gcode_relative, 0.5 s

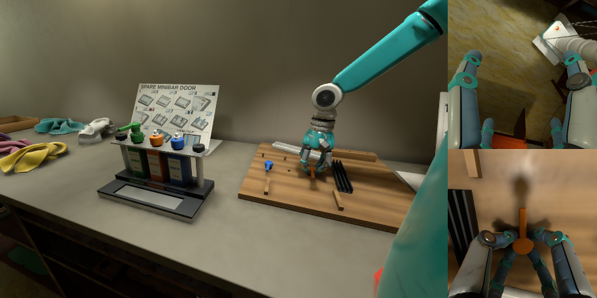R 278 -596 841, 0 0 -100, 94 -35 0, 23, tips 0 -18 124, 19 0 124, 0 19 123, -18 0 124. L 347 300 1218, 0 0 -100, 0 -100 0, 126, tips 0 73 123, 73 0 123, 0 -73 123, -73 0 123. Base. Head -46 23. Camera 141 -66 1109, 64 -66 -39, -72 -70 0

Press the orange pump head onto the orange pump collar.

T1 G91 G1 X0.8 Y0.8 Z12.7 A0.0 B0.0 C0.0 S5.9
T1 M100 (thumb) 0.0 12.7 -8.9
T1 M100 (index) -17.4 0.0 -12.8
T1 M100 (middle) 0.0 -17.0 -12.4
T1 M100 (ring) 17.1 0.0 -13.2
